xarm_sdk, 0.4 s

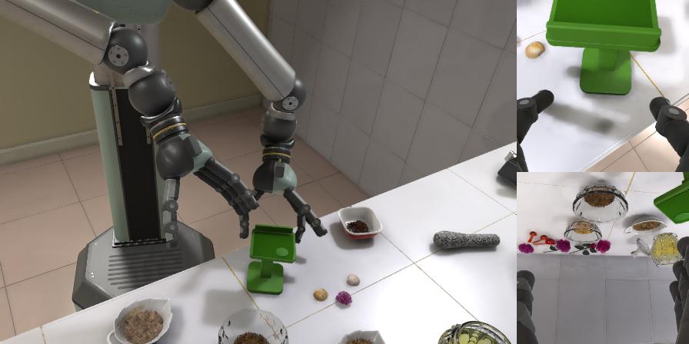R 703 158 203, 67 34 -65, -49 87 -5, 126, tips 0 -76 145, 23 74 147, 0 74 147, -23 74 147. L 608 294 62, 72 -18 -67, -26 -97 -2, 91, tips 0 54 145, 23 -103 129, 0 -54 147, -23 -103 129. Camera 1257 89 718, -78 20 -60, 20 98 7
right.set_servo_cartesian([703.4, 157.7, 202.7, -175.4, 48.9, -147.0])
right.set_gripper_position(850)
right.move_thumb(0.0, -75.5, 145.0)
right.move_index(23.0, 74.0, 146.7)
right.move_middle(0.0, 73.6, 146.7)
right.move_ring(-23.0, 73.6, 146.7)
left.set_servo_cartesian([608.1, 293.6, 61.9, -178.4, -48.0, -16.2])
left.set_gripper_position(611)
left.move_thumb(0.0, 54.3, 144.7)
left.move_index(23.0, -102.6, 128.9)
left.move_middle(0.0, -54.0, 146.7)
left.move_ring(-23.0, -102.7, 128.8)

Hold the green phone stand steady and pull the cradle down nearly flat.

right.set_servo_cartesian([681.7, 139.6, 217.8, -175.5, 48.7, -147.0])
right.move_thumb(0.0, -75.3, 145.1)
right.move_index(23.0, 73.2, 146.5)
left.set_servo_cartesian([569.9, 303.3, 88.9, -178.7, -48.1, -16.2])
left.set_gripper_position(845)
left.move_thumb(0.0, 73.4, 145.9)
left.move_index(23.0, -102.4, 129.4)
left.move_middle(0.0, -73.2, 146.9)
left.move_ring(-23.0, -103.2, 128.3)
